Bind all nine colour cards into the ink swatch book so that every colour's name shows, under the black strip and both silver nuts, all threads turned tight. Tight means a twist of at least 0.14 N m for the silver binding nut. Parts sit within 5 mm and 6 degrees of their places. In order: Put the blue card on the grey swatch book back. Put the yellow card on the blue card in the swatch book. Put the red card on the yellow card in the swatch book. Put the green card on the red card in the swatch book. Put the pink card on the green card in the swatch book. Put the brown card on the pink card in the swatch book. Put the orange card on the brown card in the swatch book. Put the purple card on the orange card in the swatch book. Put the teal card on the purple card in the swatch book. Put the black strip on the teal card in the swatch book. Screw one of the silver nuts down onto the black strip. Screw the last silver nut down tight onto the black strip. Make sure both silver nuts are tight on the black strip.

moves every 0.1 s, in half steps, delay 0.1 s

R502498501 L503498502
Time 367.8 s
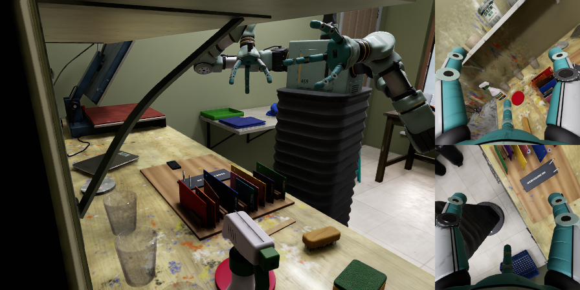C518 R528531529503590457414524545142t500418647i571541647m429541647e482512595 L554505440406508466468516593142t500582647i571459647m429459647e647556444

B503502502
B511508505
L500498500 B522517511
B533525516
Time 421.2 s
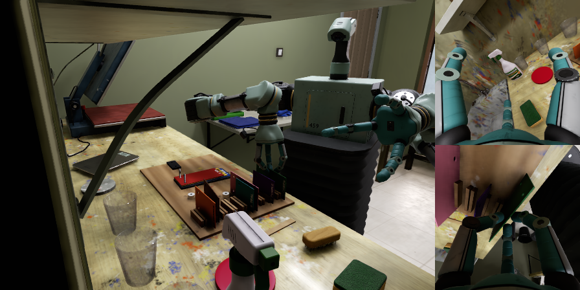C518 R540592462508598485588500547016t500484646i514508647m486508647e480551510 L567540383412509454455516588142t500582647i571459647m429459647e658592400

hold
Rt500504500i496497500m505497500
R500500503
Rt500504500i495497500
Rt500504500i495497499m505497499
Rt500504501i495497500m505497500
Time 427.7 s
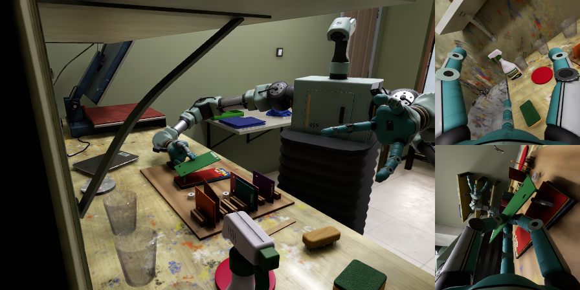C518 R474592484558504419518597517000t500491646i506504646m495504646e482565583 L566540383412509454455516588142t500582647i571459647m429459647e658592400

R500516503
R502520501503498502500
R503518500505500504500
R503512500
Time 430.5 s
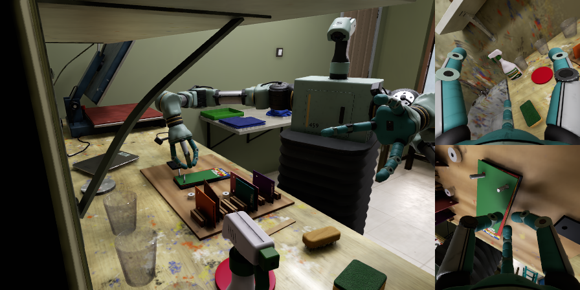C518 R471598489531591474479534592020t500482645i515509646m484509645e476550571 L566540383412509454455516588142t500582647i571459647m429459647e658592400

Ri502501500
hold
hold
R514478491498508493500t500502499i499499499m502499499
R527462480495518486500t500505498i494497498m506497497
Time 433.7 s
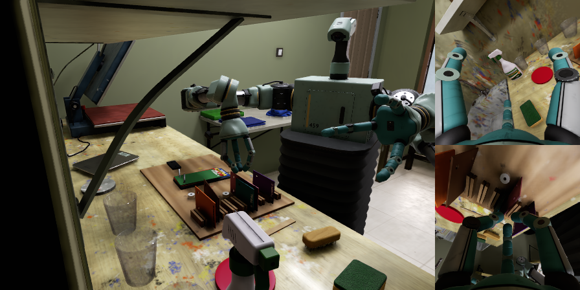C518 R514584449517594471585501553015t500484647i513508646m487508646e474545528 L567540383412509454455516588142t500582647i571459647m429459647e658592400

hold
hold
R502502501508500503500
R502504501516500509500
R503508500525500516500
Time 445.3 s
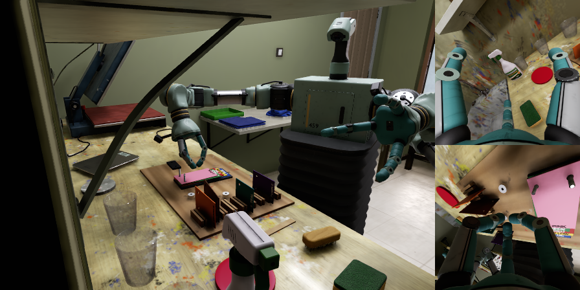C518 R480585457529588462552519583004t500488644i508505643m492504643e472546549 L566540383412509454455516588142t500582647i571459647m429459647e658592400

R564478373547586500500t500495503i507505504m493505504
R555486391543574509500
R541498421535556513500
R527508446527540515500
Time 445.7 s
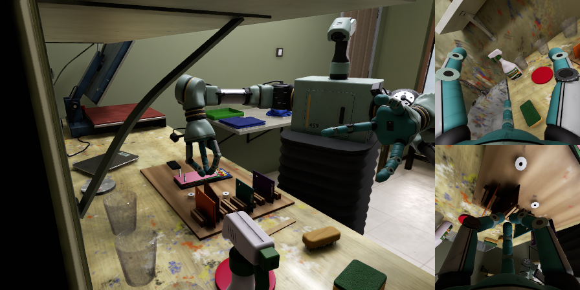C518 R490582436517595474585499552011t500485646i512507645m489507645e476539521 L567540383412509454455516588142t500582647i571459647m429459647e658591400

R516510472516524512500
R507508488
hold
hold
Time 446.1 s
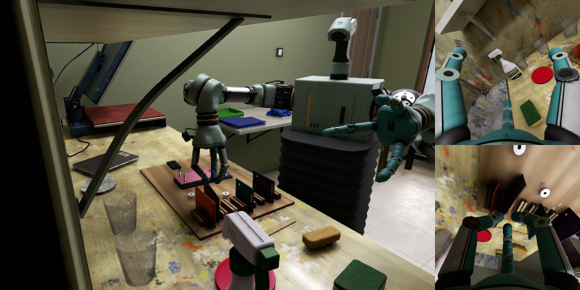C518 R493584429506598484593500536016t500484647i514508646m487508646e481536509 L567540383412508454455516588142t500582647i571459647m429459647e658591400

hold
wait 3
R499498504
hold
hold
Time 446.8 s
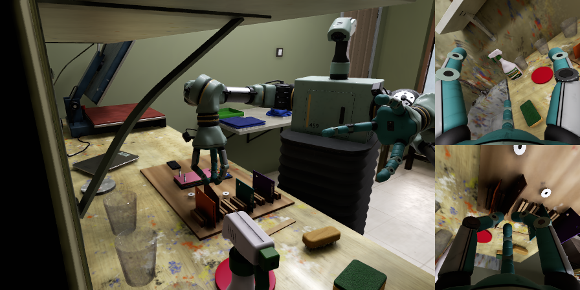C518 R493584429506599484593500536016t500484647i514508646m487508646e481536508 L567540383412509454455516588142t500582647i571459647m429459647e658591400

hold
hold
R502512504
R502526504
R502538504
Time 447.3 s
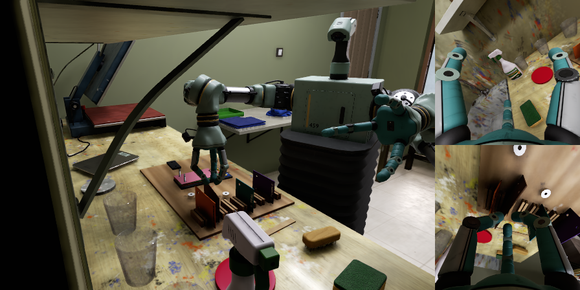C518 R493584429506599484593500536016t500484647i514508646m487508646e481536509 L567540383412508454455516588142t500582647i571459647m429459647e658591400

R502540504
R500530503
hold
hold
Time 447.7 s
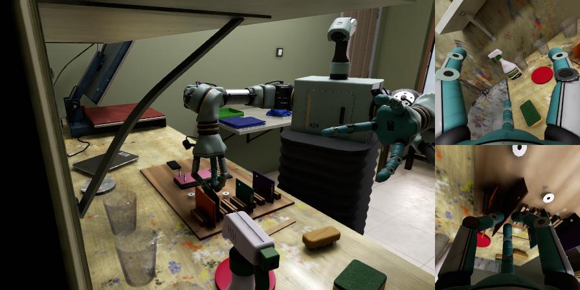C518 R493591430506599484593500536016t500484647i514508646m487508646e480540509 L567540383412509454455516588142t500582647i571459647m429459647e658592400

hold
hold
Rt500505500i496498500m504498500
R500500503
Rt500505500i496498500m504497500
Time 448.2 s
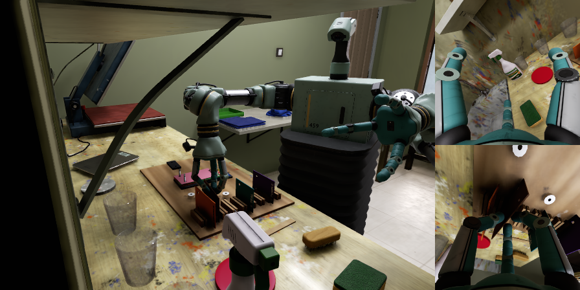C518 R493592430506599484593500536012t500486647i513508646m488507647e480540509 L567540383412508454455516588142t500582647i571459647m429459647e658591400

Rt500505500i496498500m504497500
Rt500505500i496498500m504497500
Rt500499500i496497500m505497500
Rt500499499i500499499m506496499
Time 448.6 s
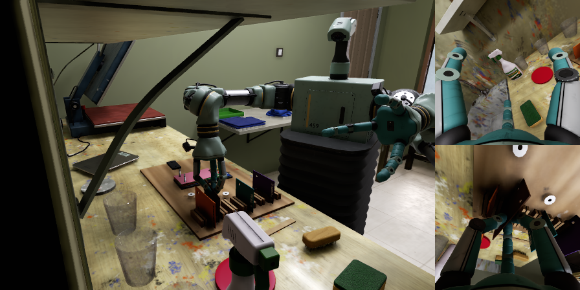C518 R493592430506598484593500536005t500490647i509506647m491506648e480540509 L567540383412508454455516588142t500582647i571459647m429459647e658591400

Rt500507497i495496497m506495496
Rt500514494i490494493m510493492
R503498502500502500500t500517492i484491490m513491489
Ri485490490
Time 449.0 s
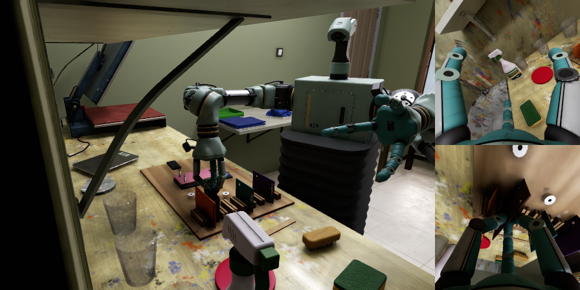C518 R493592430506599484593500536001t500491647i507505646m494505646e480540509 L567540383412509454455516588142t500582647i571459647m429459647e658592400

Rm513489490
hold
Ri487489490
hold
hold
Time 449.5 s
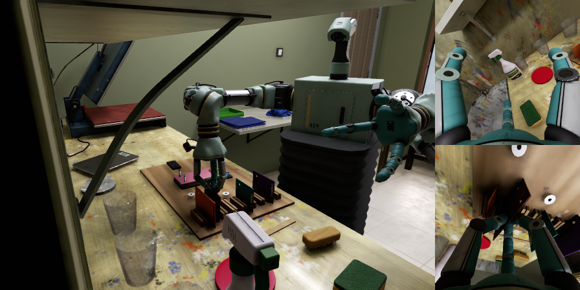C518 R493592430506599484594500535000t500492647i507505646m495505646e480541509 L567540383412508454455516588142t500582647i571459647m429459647e658591400

R502482501
R500462503500498500500
R496436509498492499500m512488490
R489418522496482499500
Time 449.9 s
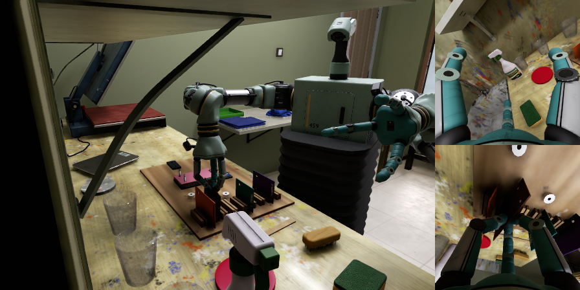C518 R493590430506599484594500535000t500492647i507505646m495505646e480539509 L567540383412509454455516588142t500582647i571459647m429459647e658591400

R472422551486460495500
R455438581478438493500
R440464605464422488500i488488491
R435486616453416486500
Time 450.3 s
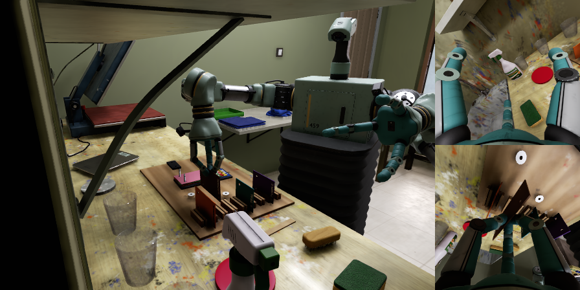C518 R490579435511597480586501551000t500492647i506505645m495505646e478534517 L567540383412508454455516588142t500582647i571459647m429459647e658591400

R437502620443418483500
R441510618437424481500
R447516613430430481500m511488491
R453522607424438482500
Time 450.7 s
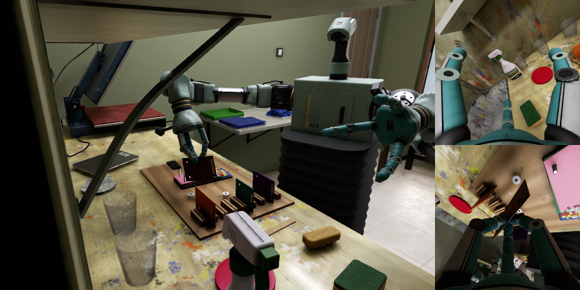C518 R480578453532588463557513581000t500492647i507505646m495505646e472542542 L566540383412509454455516588142t500582647i571459647m429459647e658592400

R461526600419448482500
R466528594415456484500
R472528586411466489500
R480530577409474495500
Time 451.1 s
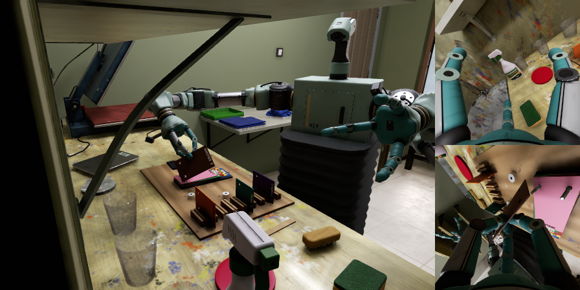C518 R474581468555563445533544583000t500492647i507505646m494505646e474552563 L566540383412509454455516588142t500582647i571459647m429459647e658592400

R487530568409482502500
R496532556410490508500
R501530546418496514500
R507530535429502515500i489488491m510488492
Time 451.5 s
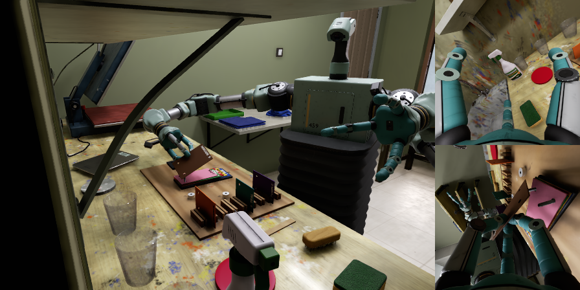C518 R471586479563530429525579556000t500492647i507504646m494505646e479560576 L566540384412509454455516588142t500582647i571459647m429459647e658592400

R508526523445504514500
R509524514461504513500
R507516508476502509500
hold
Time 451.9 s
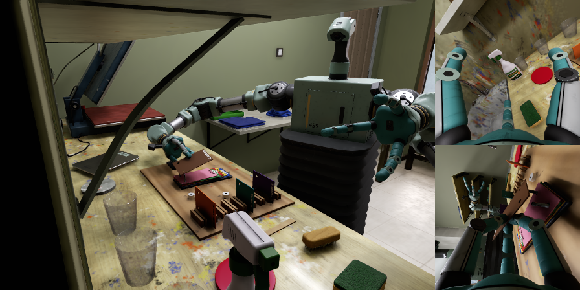C518 R471590484561509421519595526000t500492647i507504646m494505646e482565581 L566540384412509454455516588142t500582647i571459647m429459647e658592400

R504502501494500501500
hold
hold
hold
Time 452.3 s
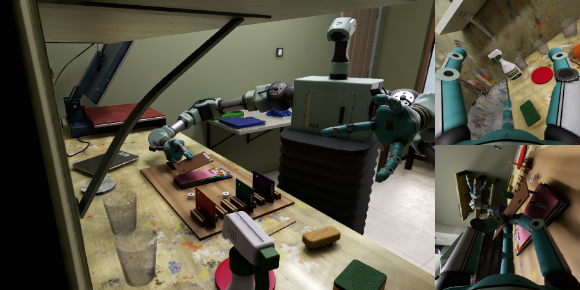C518 R472591484560506420517596520000t500492647i507504646m494505646e482567581 L566540383412509454455516588142t500582647i571459647m429459647e658592400

hold
Ri490487491m509488492
R506496499
hold
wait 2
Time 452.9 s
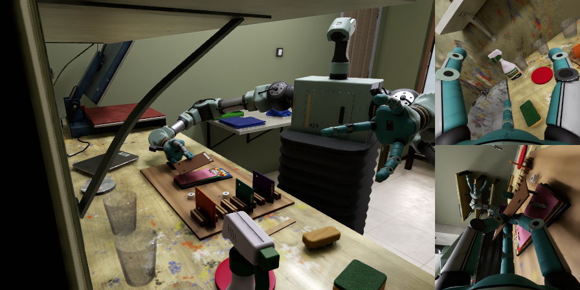C518 R472591484560506420517596520000t500491647i507504646m494504646e482567581 L566540383412509454455516588142t500582647i571459647m429459647e658592400

R505500496497502498500
R506504495495504494500
R506506495t501515491m508488492
R504506498495502496500
R503502500
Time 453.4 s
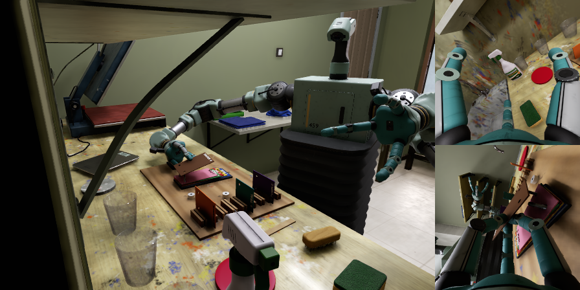C518 R472592483559502419520596518000t500491647i507504645m494504646e482568581 L566540383412509454455516588142t500582647i571459647m429459647e658592400

hold
Rt501515491m507488493
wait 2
R502500501
R500504503502500501500
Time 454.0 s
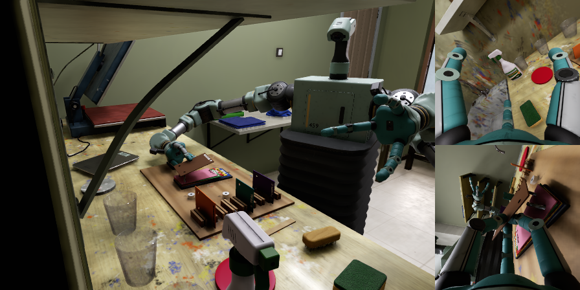C518 R472593483559502419520596517000t500491647i507504645m494504646e482569581 L566540383412509454455516588142t500582647i571459647m429459647e658592400

R500510503
R502514501504500501500t501516491i491487492m507489494
R503516500504500501500
R503516500506500502500
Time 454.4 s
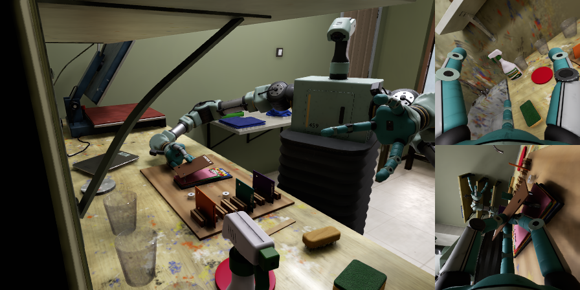C518 R472595483559503419520596518000t500491647i507504645m494504646e482569580 L566540383412509454455516588142t500582647i571459647m429459647e658592400

R503510500505500504500
R503506500
hold
hold
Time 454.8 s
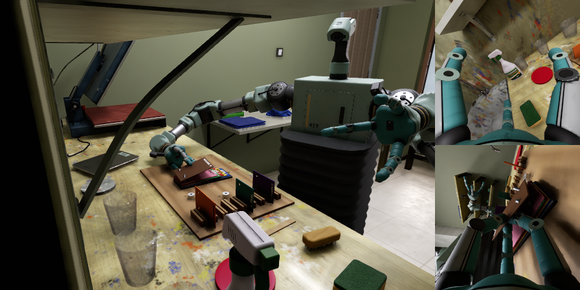C518 R472597483559506419519596520000t500491647i507504645m494504646e482570580 L566540383412509454455516588142t500582647i571459647m429459647e658592400

hold
Rt501516491m506488494
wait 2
R503494500506500502500t500508496i495494496m503494497
R503494500511500505500t500501500i500500501m501500500
R503492500516500509500t500499500i501501500m499501500
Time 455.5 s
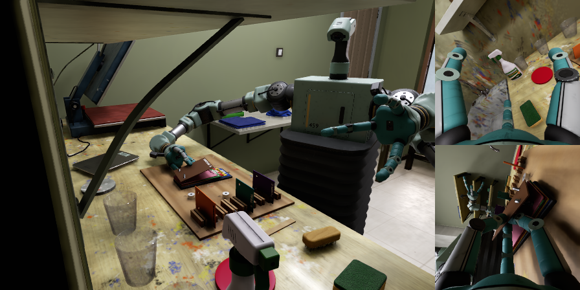C518 R472597483559506419519596521000t500491647i507504645m494504646e482570580 L566540383412509454455516588142t500582647i571459647m429459647e658592400

R504490498522500511500t500498500i503501500m498501500
R504490498528500516500t500497499i504501499m496501499
R504492495537500520500t500492499i508504500m491504500
R504496495548500526500t500490499i511506500m490505500
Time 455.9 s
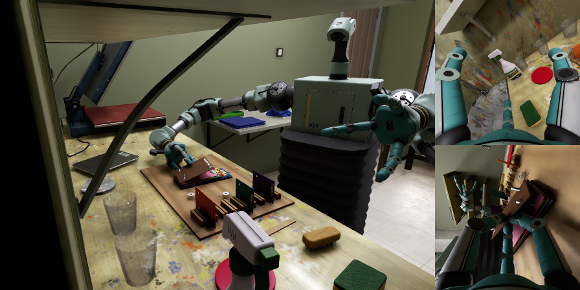C518 R472597483558518421514594531005t500488647i509506646m492505646e482566581 L566540383412509454455516588142t500582647i571459647m429459647e658592400

R504498498557500530500t500493500i508504501
R503500500565500533500i504502501
R500500503570500537500
R497500508572502538500e480464460
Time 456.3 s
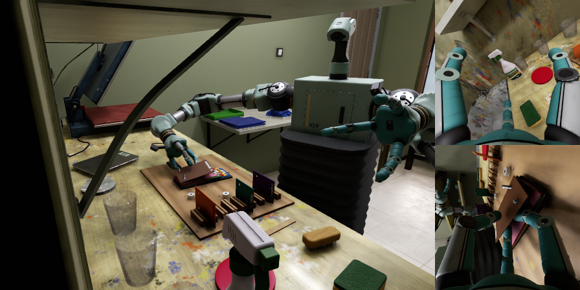C518 R472598483554548431500582557025t500479646i518510646m483510646e480559581 L566540383412509454455516588142t500582647i571459647m429459647e658592400

R492504514570502537500e478468452
R489502519564502535500t500501500e480470450
R489500522557502530500i501502501e481474449
R491486518544500525500
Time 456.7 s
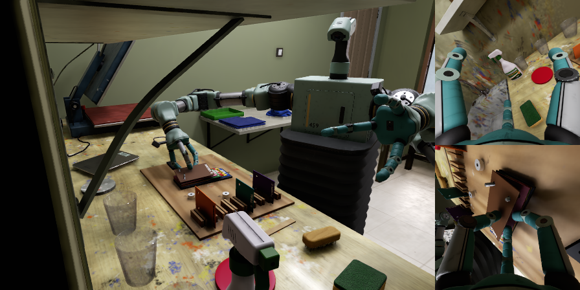C518 R471599485541579455487554583024t500479647i517508646m482511646e477554575 L566540383412509454455516588142t500582647i571459647m429459647e658592400

R495476514530500517500
R498476506517500510500
R502484504
hold
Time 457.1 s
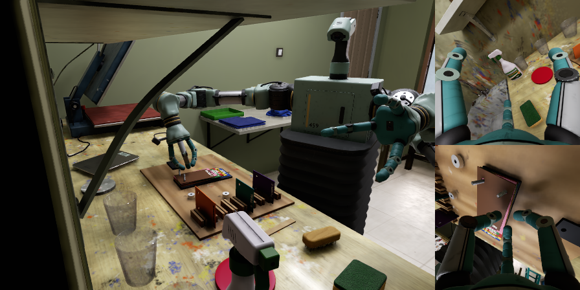C518 R469597488532591472482535592025t500480647i518510647m482510646e476550570 L566540383412509454455516588142t500582647i571459647m429459647e658592400

hold
hold
R504480488496506495500t500504500i496498500m503498500
R505462469492516487500
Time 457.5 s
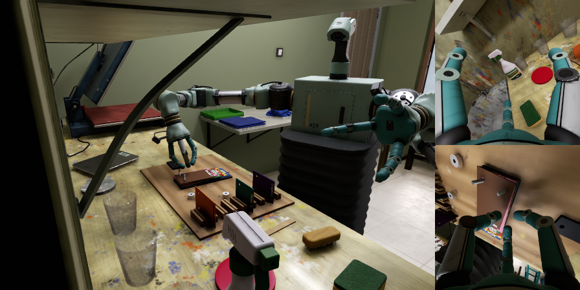C518 R469597488531591473482533593025t500480647i518510647m482510646e475550570 L566540383412509454455516588142t500582647i571459647m429459647e658592400

R512450437489532477500t500501500i499499500m501499500
R519452407488548469500t500504498i495497497m505497498
R526460377494562464500t500501500i499499500m502499500
R533464358501570461500t500505498i494496497m505497498
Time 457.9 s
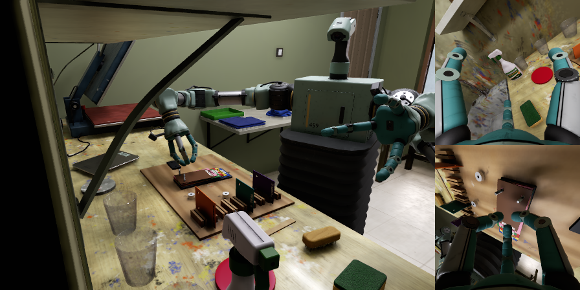C518 R471590478536585463503539592016t500484646i514508646m486508646e475550566 L566540383412509454455516588142t500582647i571459647m429459647e658592400

R539468345513574465500t500508497i490494495m509495495
R548470340524574471500t500499501i501501501m499501501
R554470339535574479500
R558472339544574488500
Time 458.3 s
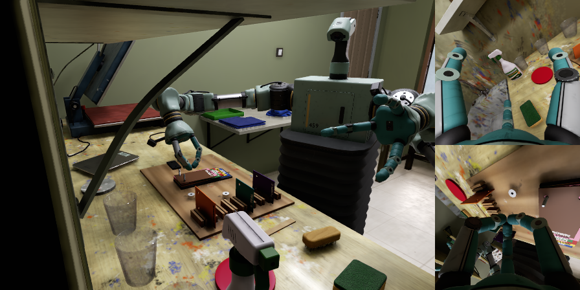C518 R477585453536582455545527585006t500488645i509505644m490506644e473553549 L566540383412509454455516588142t500582647i571459647m429459647e658592400

R561474346551570498500
R560478358552566506500
R555484381549556514500
R546492407544546518500
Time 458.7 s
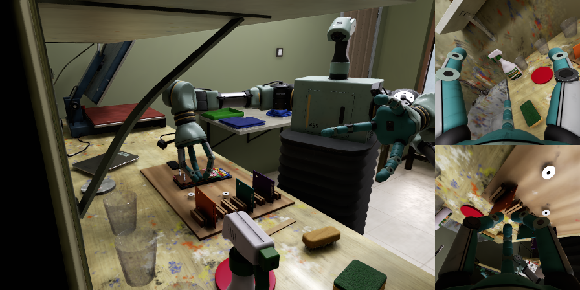C518 R485582429523592468574505567015t500484647i513508647m486508646e476546520 L566540383412509454455516588142t500582647i571459647m429459647e658591400

R535502436533534516500
R522510459523522512500
R513510479514512508500
R504508491
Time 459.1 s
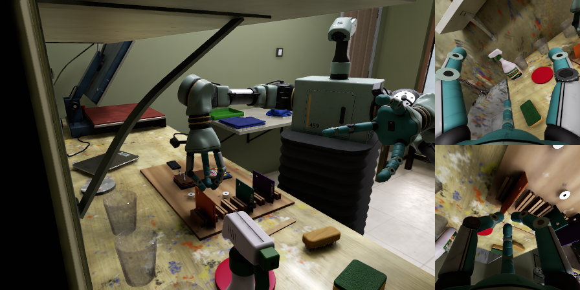C518 R490583418510598483585500552015t500484647i513508647m486508646e485537500 L567540383412508454455516588142t500582647i571459647m429459647e658591400

hold
hold
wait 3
R501498506
hold
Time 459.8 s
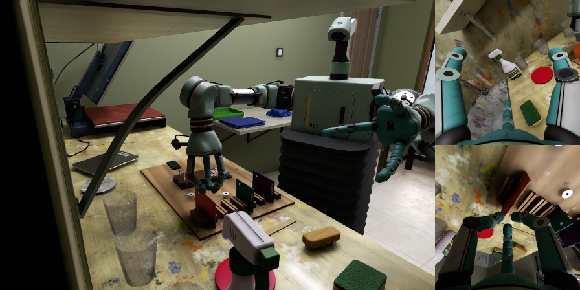C518 R491584417509598485586500551015t500484647i513508647m486508646e487537496 L567540383412508454455516588142t500582647i571459647m429459647e658591400

hold
hold
hold
R501512506500502500500
R500526507
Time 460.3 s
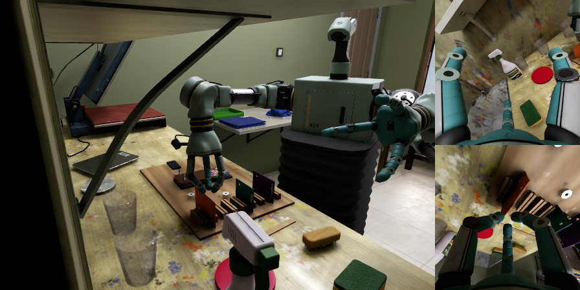C518 R491584418509598485586500551015t500484647i513508647m486508646e487537497 L567540383412508454455516588142t500582647i571459647m429459647e658591400

R500538507
R500540507
R499530504
hold
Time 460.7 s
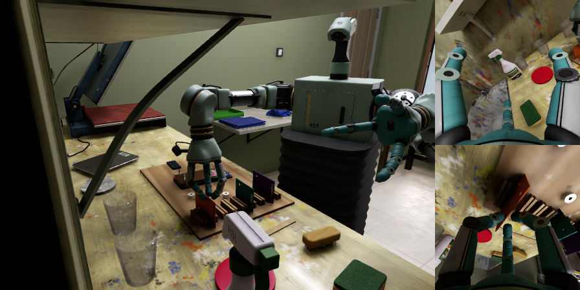C518 R490590418509598485586500551015t500484647i513508647m486508646e486540497 L567540383412509454455516588142t500582647i571459647m429459647e658591400

hold
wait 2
Rt500505500i496497500m504497500
R500500503
Rt500505500i496497500
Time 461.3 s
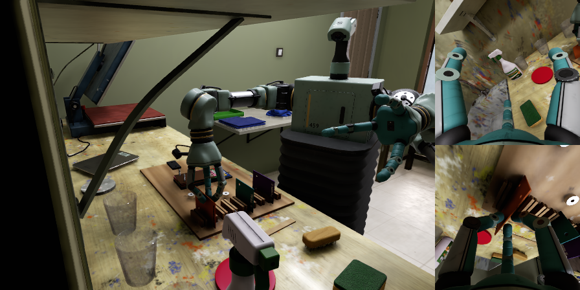C518 R490592418509598485586500551014t500485647i513508647m487508647e486542498 L567540383412508454455516588142t500582647i571459647m429459647e658591400

Rt500505500i495497500m504497500
Rt500501500i495497500m504498500
Ri500500499m505497500
Rt500499499i501500499m506497499
